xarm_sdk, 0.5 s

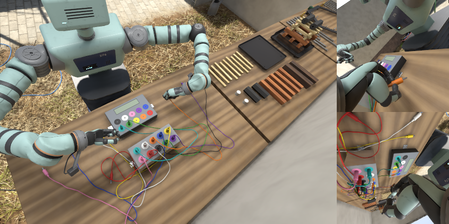R 583 -38 1031, 42 90 -10, -68 23 -69, 11, tips 14 23 90, 14 56 92, 5 36 62. L 438 262 878, -11 -18 -98, 22 96 -20, 1, tips 15 -28 90, 15 -47 91, 5 -37 54. Base. Camera 786 -38 1584, -35 33 -88, 47 87 14
right.set_servo_cartesian([582.6, -37.8, 1031.2, -98.4, 45.5, -30.7])
right.set_gripper_position(114)
right.move_thumb(14.3, 22.8, 90.3)
right.move_index(14.3, 56.2, 91.7)
right.move_middle(5.1, 36.2, 62.0)
left.set_servo_cartesian([437.7, 261.7, 878.4, -168.3, -3.6, 166.6])
left.set_gripper_position(11)
left.move_thumb(15.1, -28.4, 89.9)
left.move_index(15.4, -47.1, 91.1)
left.move_middle(5.5, -37.0, 53.5)
base.move(0.0, 0.0, 0.0)

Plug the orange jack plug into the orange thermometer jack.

right.set_servo_cartesian([582.2, -37.8, 1031.4, -98.3, 45.5, -30.7])
right.set_gripper_position(111)
right.move_thumb(14.5, 22.6, 90.6)
right.move_index(14.0, 56.0, 91.6)
right.move_middle(5.1, 36.3, 62.2)
left.set_servo_cartesian([464.7, 196.8, 900.0, -167.3, 27.5, 152.0])
left.set_gripper_position(0)
left.move_thumb(18.1, -46.6, 79.9)
left.move_index(19.7, -30.2, 80.2)
left.move_middle(5.5, -38.0, 52.1)
